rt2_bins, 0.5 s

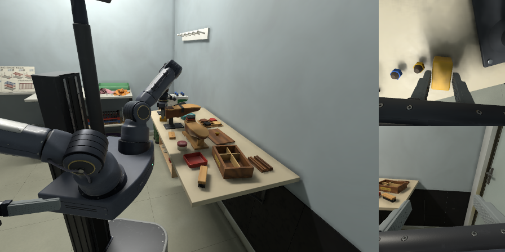R 173 -479 1092, 91 42 -7, 42 -89 16, 110. L 68 692 860, -1 0 -100, 7 -100 0, 37. Base. Camera 418 -653 1358, -10 92 -38, 99 12 5

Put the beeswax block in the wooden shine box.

0 128 128 128 128 128 128 0 129 128 148 128 128 128 209 128 128 128
